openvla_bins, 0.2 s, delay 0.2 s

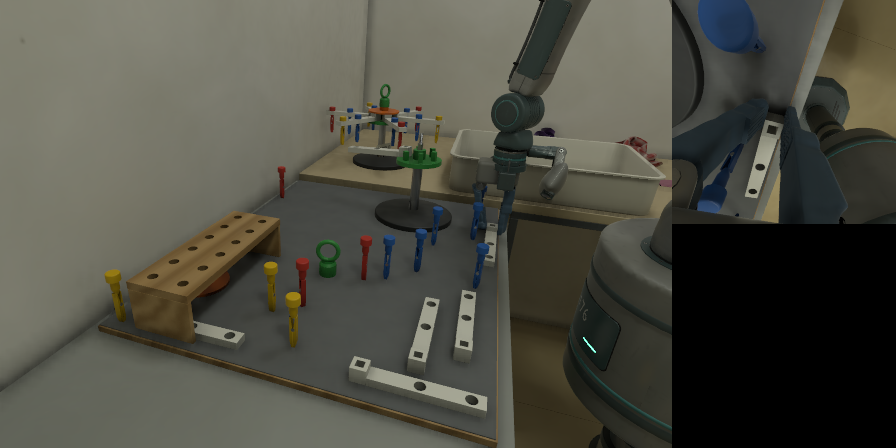R 353 7 940, -1 92 40, 94 15 -31, 21. Base. Camera 409, 3 -91 -41

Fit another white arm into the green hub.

128 116 123 128 128 128 25 128 128 128
